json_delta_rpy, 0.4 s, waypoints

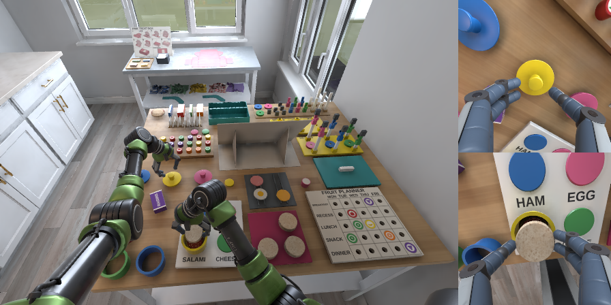R 450 106 969, 0 0 -100, -4 -100 0, 58, tips 0 -38 145, 12 38 147, -12 37 147. L 758 245 941, 1 -1 -100, 51 -86 1, 44, tips 0 31 145, 12 -30 146, -12 -30 146. Base. Camera 116 -2 1691, 70 -3 -71, -5 -100 0

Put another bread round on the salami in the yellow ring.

{"right": {"position": {"x": -0.8, "y": 4.1, "z": 1.3}, "rotation": {"roll": 0.3, "pitch": 0.0, "yaw": 0.5}, "grip": 0.34, "thumb": {"thumb_x": 0.0, "thumb_y": 4.6, "thumb_z": -0.3}, "index": {"index_x": 0.0, "index_y": -2.9, "index_z": -0.4}, "middle": {"middle_x": 0.0, "middle_y": -4.0, "middle_z": -0.5}}, "left": {"position": {"x": 0.0, "y": -0.3, "z": 0.1}, "thumb": {"thumb_x": 0.0, "thumb_y": 0.1, "thumb_z": 0.0}, "index": {"index_x": 0.0, "index_y": -0.3, "index_z": 0.2}, "middle": {"middle_x": 0.0, "middle_y": 0.0, "middle_z": -0.1}}, "base": {"forward": -0.1, "left": -0.2, "turn_left": 0.0}}
